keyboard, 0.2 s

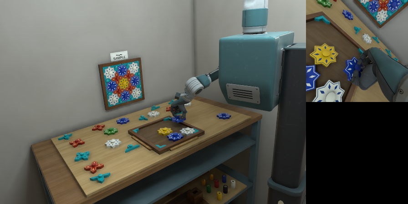R 100 511 1172, 0 100 0, -65 1 76, 9, tips 18 31 106, 18 63 108, 6 45 63, -10 43 56, -22 42 51. Base. Camera 580, -3 33 94, 100 8 0

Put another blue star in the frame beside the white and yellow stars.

> a8 f8 s8 q3 x9
